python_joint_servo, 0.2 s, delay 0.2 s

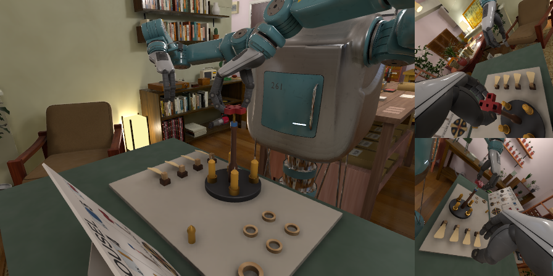R joints 59 73 -36 120 103 -75 -22, 407 -268 230, 0 0 -100, 42 91 0, 35, tips 15 22 124, 21 72 125, 4 72 125. L joints 118 28 -98 126 73 -60 61, 396 -3 238, 0 0 -100, -70 71 1, 36, tips 16 -21 124, 23 -71 125, 7 -72 125. Torso joints 300. Base. Camera 842 392 382, -63 -69 -36, -74 68 -2
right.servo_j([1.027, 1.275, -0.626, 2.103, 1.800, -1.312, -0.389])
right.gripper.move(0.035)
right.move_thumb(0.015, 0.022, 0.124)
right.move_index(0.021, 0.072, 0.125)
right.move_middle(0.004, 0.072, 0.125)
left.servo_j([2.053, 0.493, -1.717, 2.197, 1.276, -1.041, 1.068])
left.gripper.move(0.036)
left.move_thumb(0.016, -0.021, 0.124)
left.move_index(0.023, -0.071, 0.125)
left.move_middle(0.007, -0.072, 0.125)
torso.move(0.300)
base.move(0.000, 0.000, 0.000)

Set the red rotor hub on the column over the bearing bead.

right.move_thumb(0.015, 0.021, 0.125)
right.move_index(0.021, 0.071, 0.126)
left.servo_j([2.044, 0.492, -1.722, 2.199, 1.261, -1.039, 1.075])
left.gripper.move(0.021)
left.move_thumb(0.017, -0.032, 0.122)
left.move_index(0.023, -0.066, 0.124)
left.move_middle(0.006, -0.067, 0.124)
